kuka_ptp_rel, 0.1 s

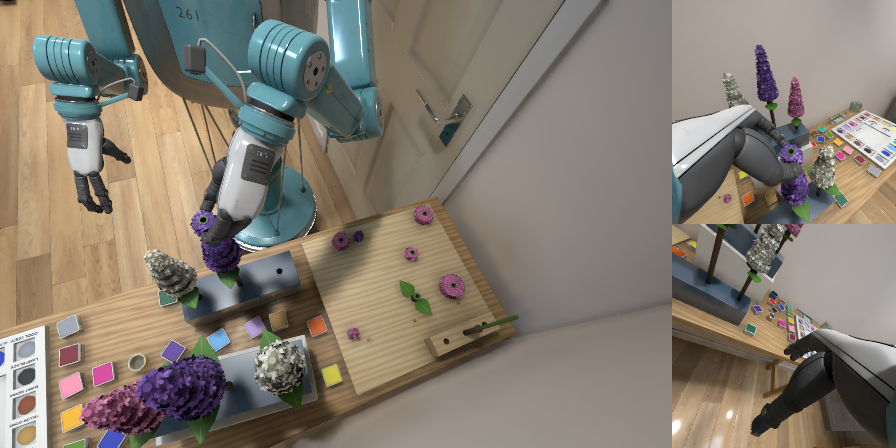R joints 13 3 -16 131 -5 -104 15, 417 -163 172, 0 0 -100, 100 0 0, 96, tips 15 -12 123, 21 106 124, 4 106 125. L joints 54 14 -20 105 30 -97 60, 569 107 365, 14 -56 -82, -97 -26 0, 16, tips 15 -25 124, 15 -67 125, 7 -45 66. Torso joints 407. Base. Camera 751 249 761, -45 6 -89, -7 99 10

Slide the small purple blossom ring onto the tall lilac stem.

R: PTP_REL {A1 0.00, A2 0.03, A3 0.08, A4 -0.02, A5 0.08, A6 0.03, A7 -0.03}
L: PTP_REL {A1 -0.35, A2 0.16, A3 -0.24, A4 0.04, A5 -0.05, A6 0.44, A7 0.09}
L: GRIP(0.8)
